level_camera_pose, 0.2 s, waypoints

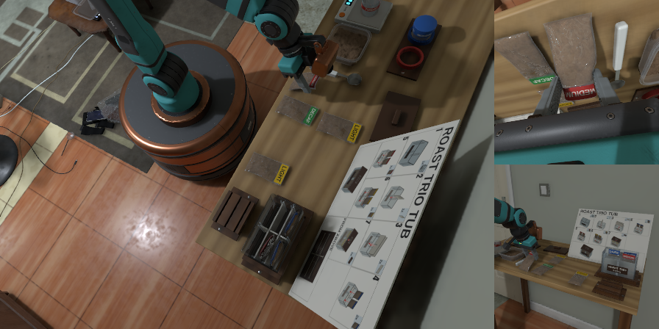R 31 803 543, 33 93 -19, 52 0 86, 48. Camera 1640, -17 92 35, 98 18 0
R508701386533593481552500586048

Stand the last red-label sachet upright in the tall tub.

R506698387545585473552500586048
